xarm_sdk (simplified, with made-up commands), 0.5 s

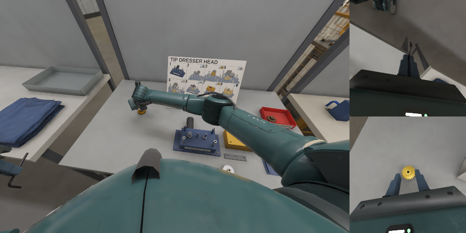R 612 99 919, 54 19 -82, 34 -94 0, 38. L 277 423 1048, 0 0 -100, 0 100 0, 4. Base. Head -10 50. Camera 105 -13 1398, 63 -11 -77, -17 -99 0
right.set_servo_cartesian([612.3, 98.9, 918.8, -179.9, -35.2, 19.6])
right.set_gripper_position(295)
left.set_servo_cartesian([276.7, 422.6, 1047.7, -179.8, -0.2, -179.7])
left.set_gripper_position(29)
base.move(0.0, 0.0, 0.0)
head.move(-9.9, 50.0)

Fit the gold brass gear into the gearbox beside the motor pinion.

right.set_servo_cartesian([612.8, 96.7, 916.4, -179.9, -35.4, 19.6])
left.set_servo_cartesian([276.7, 422.7, 1048.2, -179.8, -0.2, -179.7])
left.set_gripper_position(2)
base.move(-0.1, -0.1, 0.0)
head.move(-10.0, 50.0)
